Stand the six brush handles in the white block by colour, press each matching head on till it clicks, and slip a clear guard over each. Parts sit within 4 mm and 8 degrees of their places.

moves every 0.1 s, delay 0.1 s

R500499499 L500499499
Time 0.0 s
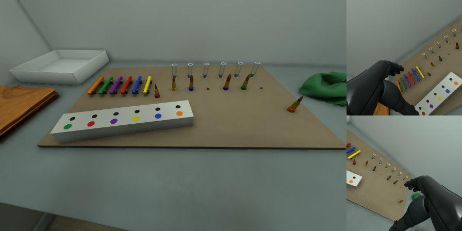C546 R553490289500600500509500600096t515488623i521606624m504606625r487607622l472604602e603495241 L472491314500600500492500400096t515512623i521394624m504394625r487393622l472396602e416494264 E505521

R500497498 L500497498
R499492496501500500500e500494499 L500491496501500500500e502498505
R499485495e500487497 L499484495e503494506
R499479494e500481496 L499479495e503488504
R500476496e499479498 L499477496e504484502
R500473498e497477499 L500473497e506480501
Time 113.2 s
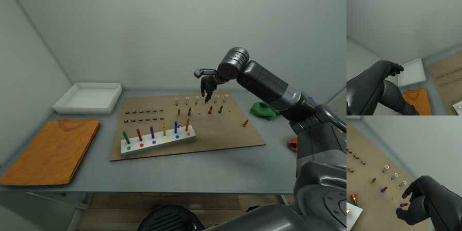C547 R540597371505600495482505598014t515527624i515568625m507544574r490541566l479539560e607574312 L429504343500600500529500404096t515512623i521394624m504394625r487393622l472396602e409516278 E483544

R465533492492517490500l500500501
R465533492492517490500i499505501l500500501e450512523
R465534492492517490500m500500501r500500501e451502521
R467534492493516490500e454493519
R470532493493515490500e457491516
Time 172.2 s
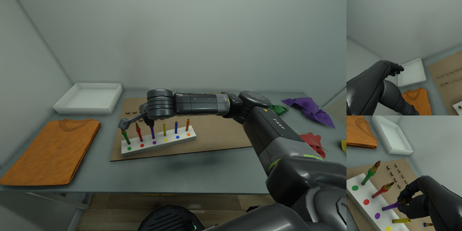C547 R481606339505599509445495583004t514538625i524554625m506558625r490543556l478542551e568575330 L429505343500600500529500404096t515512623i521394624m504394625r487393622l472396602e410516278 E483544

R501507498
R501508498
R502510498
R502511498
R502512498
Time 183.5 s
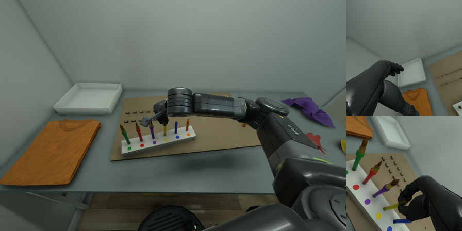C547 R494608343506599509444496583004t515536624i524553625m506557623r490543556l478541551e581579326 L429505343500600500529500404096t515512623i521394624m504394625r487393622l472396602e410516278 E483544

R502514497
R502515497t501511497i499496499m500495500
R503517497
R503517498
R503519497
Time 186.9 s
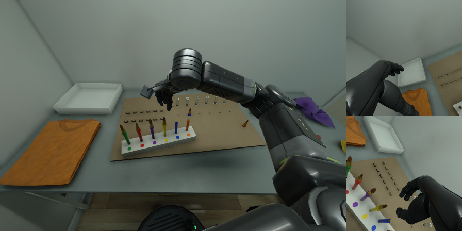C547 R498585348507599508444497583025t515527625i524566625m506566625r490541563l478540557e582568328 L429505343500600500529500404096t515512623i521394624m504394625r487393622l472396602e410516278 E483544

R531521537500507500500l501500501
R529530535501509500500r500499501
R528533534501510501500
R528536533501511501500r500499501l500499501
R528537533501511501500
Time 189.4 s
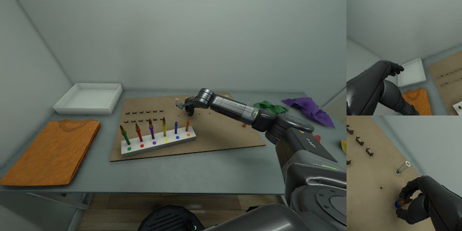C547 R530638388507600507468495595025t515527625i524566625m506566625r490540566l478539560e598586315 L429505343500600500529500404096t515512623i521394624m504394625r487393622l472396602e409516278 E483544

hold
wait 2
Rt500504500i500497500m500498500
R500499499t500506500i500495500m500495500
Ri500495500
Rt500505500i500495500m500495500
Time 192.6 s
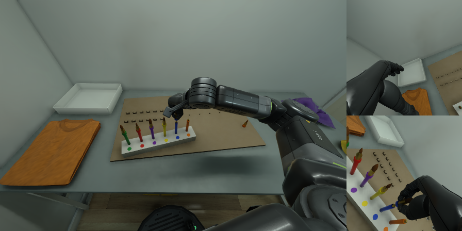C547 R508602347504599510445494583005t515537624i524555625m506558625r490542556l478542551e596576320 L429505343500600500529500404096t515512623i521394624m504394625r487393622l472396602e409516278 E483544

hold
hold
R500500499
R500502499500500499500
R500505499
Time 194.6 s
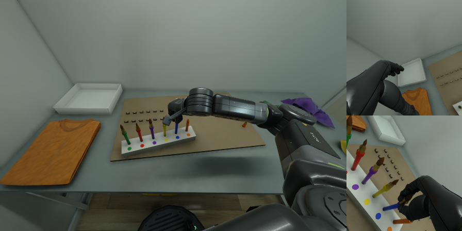C547 R508609347505599512444493583004t515537624i524554625m506558624r490543556l478542551e597579319 L429505344500600500529500404096t515512623i521394624m504394625r487393622l472396602e409516279 E483544

R503516498
R503518498
R503519497
R500500501500500500500
R501500501498500499500 L500500502
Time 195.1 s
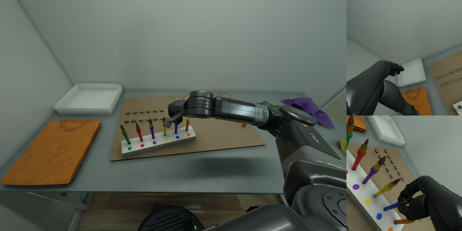C547 R508610347504599513444491583004t515536624i524553624m506558623r490543556l478542551e597580319 L429505344500600500529500404096t515512623i521394624m504394625r487393622l472396602e409516279 E483544

hold
hold
hold
hold
hold
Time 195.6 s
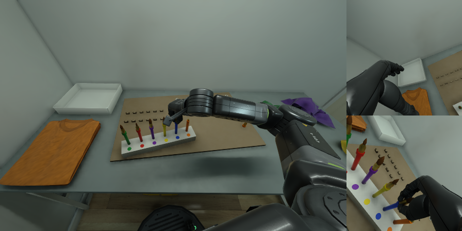C547 R508609347505599512444493583004t515537624i524554625m506558625r490543556l478542551e597580319 L429505343500600500529500404096t515512623i521394624m504394625r487393622l472396602e409516278 E483544

R501501499499500499500m500494498
R501500498t500505498i499499499m500497499
R501500498499500499500t500499500i500501500m500500501
Rm500501500
Rt500499500i500502500m500502500
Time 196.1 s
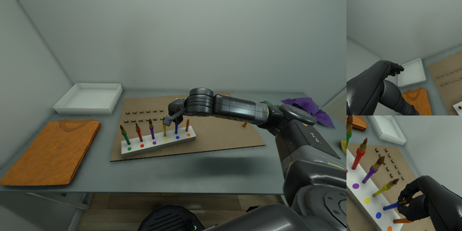C547 R508609346506599511444494583006t516535624i524555625m506558625r490543556l478542551e597579318 L429505344500600500529500404096t515512623i521394624m504394625r487393622l472396602e409516278 E483544

R500500499t500498500i500502500m500503500
R500498499t500497500i500504500m500504500
R500492499t500493500i500510501m500509501r500500503l500499501
R499483499m500506501r500499504l501498505
R499469499r500498507l501499504
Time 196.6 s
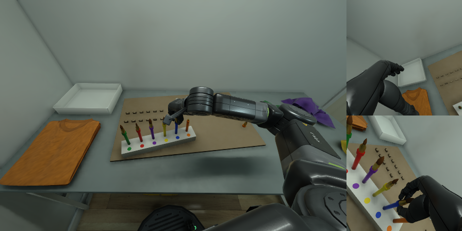C547 R509608346506599511444494583019t515530624i524562625m506565625r490543558l478541551e597579319 L429505343500600500529500404096t515512623i521394624m504394625r487393622l472396602e409516278 E483544

R500456500m501500500l501499506
R504447501r500500503
R510443502r500500502l500499504
R520446503r500500502l500500502e510471499
R530452506
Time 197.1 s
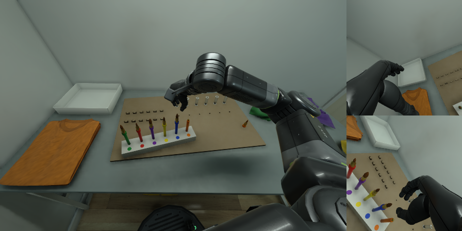C547 R511584347506599511444494583024t515527624i524566626m507567625r490541564l479539559e595570322 L429505343500600500529500404096t515512623i521394624m504394625r487393622l472396602e410516278 E483544

R542463508r500499501
R549476509r500499501
R551488509500502500500
R550496509500505500500
R550503509500510500500
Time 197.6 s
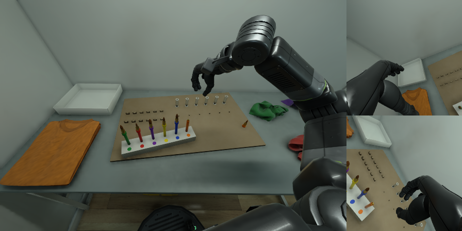C547 R533571352506599511446494584024t515527624i524566626m507567625r490540566l479539559e609562313 L429505344500600500529500404096t515512623i521394624m504394625r487393622l472396602e409517278 E483544

R551508510499515500500
R552513510499518499500
R553516510500518499500
R553519509500519500500
R553520509500519500500
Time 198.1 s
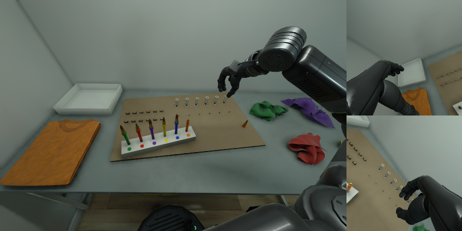C547 R560578357509599508470495595024t515527624i524566626m507567625r490540566l479539559e624561295 L429505344500600500529500404096t515512623i521394624m504394625r487393622l472396602e409517278 E483544

R551522509500519500500
R551524509500519500500
R550527509500519500500
R547529508500518499500
R542531508500517499500
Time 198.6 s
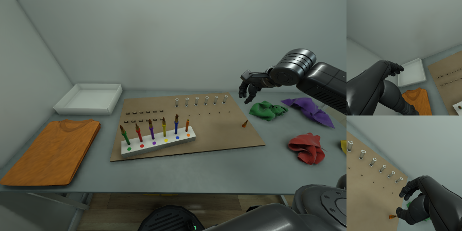C547 R586590362510599504502496600024t515527624i524566626m507567625r490540566l479539559e632555279 L429505344500600500529500404096t515512623i521394624m504394625r487393622l472396602e409517278 E483544

R538533507500514500500
R534536506500509500500
R532540505
R524543503
R517544502
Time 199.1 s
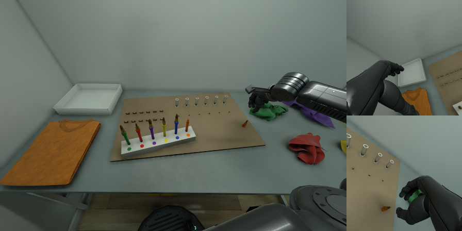C547 R604609366511599502519496598024t515527624i524566626m507567625r490540566l479539559e634552273 L429505344500600500529500404096t515512623i521394624m504394625r487393622l472396602e409517278 E483544

R509535500
R503522499
R500510499
hold
hold
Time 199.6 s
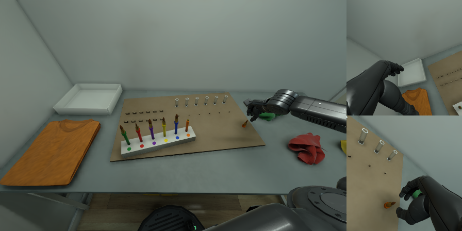C547 R608623366511599502519496598024t515527624i524566626m507567625r490540566l479539559e634553274 L429505344500600500529500404096t515512623i521394624m504394625r487393622l472396602e409517278 E483544

hold
R499503500
R498508500
R497516501501501501500
R497522502
R498526501501500501500
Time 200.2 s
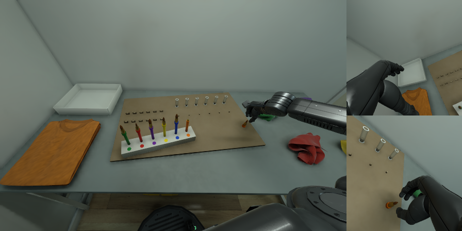C547 R607626367510599502520496598024t515527624i524566626m507567625r490540566l479539559e634554275 L429505344500600500529500404096t515512623i521394624m504394625r487393622l472396602e409517278 E483544

R499525500
R499519499
R499513499
R499506499
hold
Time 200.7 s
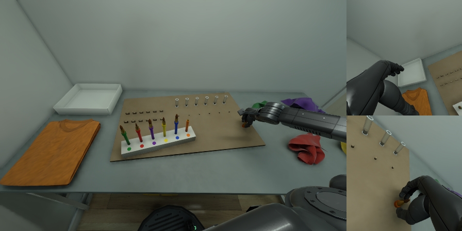C547 R607637367509600503520495598024t515527624i524566626m507567625r490540566l479539559e633558278 L429505344500600500529500404096t515512623i521394624m504394625r487393622l472396602e409517278 E483544

hold
R500499499t500502500i500497500m500497500
R500500499t500504500i500494500m500495500
Rm500495500
Rt499504500i500494500m500495500
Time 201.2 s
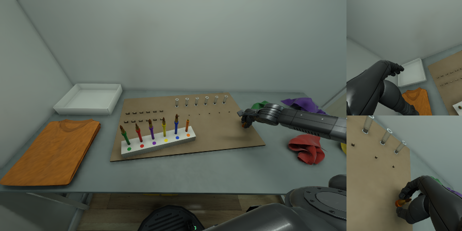C547 R607638367509600503520495598018t516530624i524562626m507563625r490540566l479539559e633558279 L429505344500600500529500404096t515512623i521394624m504394625r487393622l472396602e409517278 E483544

Rt499503500i500494500m500495500
Rt500503500i500494500m500495500
Rt500504500i500494500m500495500
Rt500499500i500494499m500495500
Rt500503499i499497499m500499499
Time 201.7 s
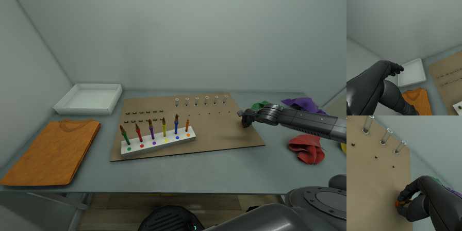C547 R607638367509600503520495598008t515533625i524555626m507557626r490540566l479539559e632558279 L429505344500600500529500404096t515512623i521394624m504394625r487393622l472396602e409517278 E483544

Rt501508498i499497498m499497498r500500498l500500499
Rt502513496i498497498m499497497r500500497l501500497
R499497499m499496498
R499490499t501511497i499494498m500495498r500500497l501501497
R497482499i499493498m500494498r500500497
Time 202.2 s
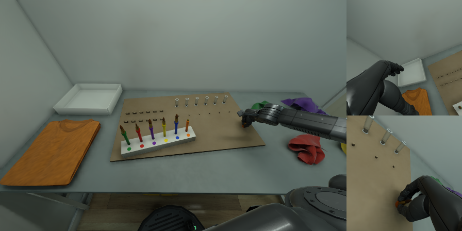C547 R607638367509600503520495598006t515535624i524555625m506557625r490540563l479539557e632558278 L429505344500600500529500404096t515512623i521394624m504394625r487393622l472396602e409517278 E483544

R488474497501497500500l500500498
R475470495500493500500r500500497l500500498
R462469492500487500500
R453471491500483500500i498495498r500501497l500501498
R448474489500480500500
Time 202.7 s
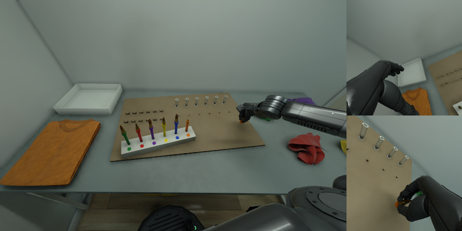C547 R596625365509599505507495600005t515534624i524553626m506556625r491540559l479540554e633555276 L429505344500600500529500404096t515512623i521394624m504394625r487393622l472396602e409517278 E483544

R445476489500479500500
R445478489500479500500t500511497r499501499l500501498
R445479489500479500500
R444480489500479500500
R443480489500478500500r500501499
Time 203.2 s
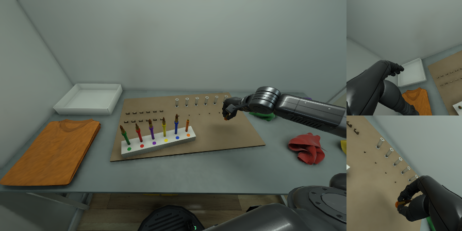C547 R569614360507599508472495596005t515535624i524554626m506556625r490541557l478542551e632558280 L429505344500600500529500404096t515512623i521394624m504394625r487393622l472396602e409517278 E483544

R444480489500478500500e487512527
R444481489500479500500e485511529
R444481489500479500500
R443483488499479500500
R447485489499482500500
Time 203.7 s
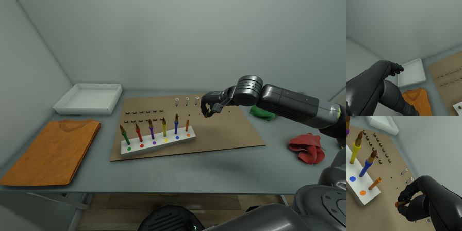C547 R541605355504599510439495579005t515535624i524554626m506556625r490542556l478542551e625565294 L429505344500600500529500404096t515512623i521394624m504394625r487393622l472396602e409516278 E483544

R452488490500485500500
R465494492500491500500
R477499494500496501500
R489500497500499501500
hold
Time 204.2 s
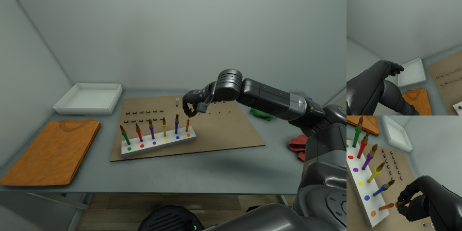C547 R523602351502599510425495566005t515535624i524554626m506556625r490542556l478542551e614570307 L429505344500600499529499404096t515512623i521394624m504394625r487393622l472396602e409516278 E483544

R499499499
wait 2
R500500499
R500503498501500501500
R501504497501500502500
R501505497500500503500
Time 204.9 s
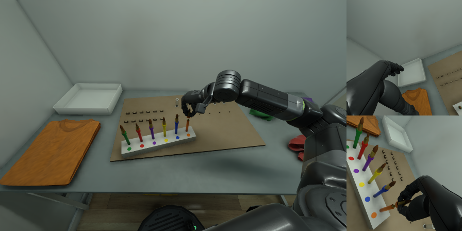C547 R522603351502599510425495566005t515535624i524554626m506556625r490542556l478542551e613571308 L429505344500600500529500404096t515512623i521394624m504394625r487393622l472396602e409516278 E483544

R500504497t499511496i499495498r500501499
R500505498
R500505498
R500505499
R499504499
